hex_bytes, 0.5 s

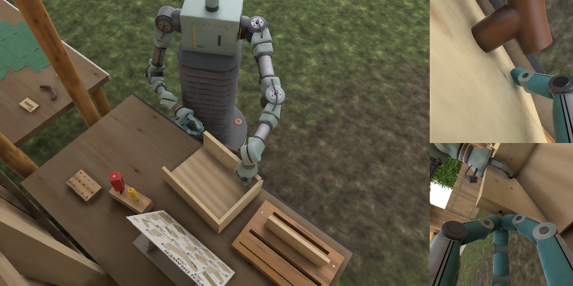R -48 1263 835, 70 9 -71, -6 100 6, 1, tips 0 -9 145, 7 4 146, -8 4 146. L 169 1320 607, 0 100 0, 71 0 71, 10, tips 0 20 145, 4 -8 141, -5 -9 140. Base. Camera 2141, 2 86 52, 100 -2 0

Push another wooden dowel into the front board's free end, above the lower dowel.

8087F586E800800800FFF800800800800800800800800800800800800800800800B20800800800800800800800800800800800800
